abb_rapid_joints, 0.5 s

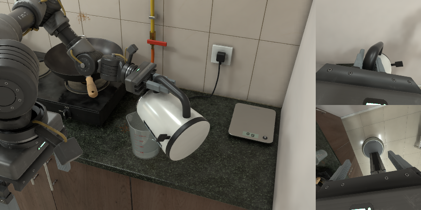R joints 152 -7 -122 108 -30 47 -147, 387 31 471, 0 0 -100, 0 -100 0, 110. L joints 90 108 -137 115 41 11 -114, 426 564 338, 98 -20 1, -19 -98 -10, 25. Torso joints 892. Camera 665 -226 893, -26 75 -60, 94 33 0
T_ROB_R: MoveAbsJ [152.0,-6.7,-122.4,108.0,-29.8,46.8,-147.2], vmax, fine, tool0;
T_ROB_R: g_MoveTo 110.0;
T_ROB_L: MoveAbsJ [90.5,107.7,-137.0,115.3,40.6,10.5,-114.0], vmax, fine, tool0;
T_ROB_L: g_MoveTo 24.7;
Set_torso [891.6];

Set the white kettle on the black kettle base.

T_ROB_R: MoveAbsJ [152.1,-6.5,-122.3,108.5,-29.8,46.5,-147.1], vmax, fine, tool0;
T_ROB_L: MoveAbsJ [91.0,107.6,-137.9,115.5,42.0,10.7,-113.6], vmax, fine, tool0;
T_ROB_L: g_MoveTo 0.5;
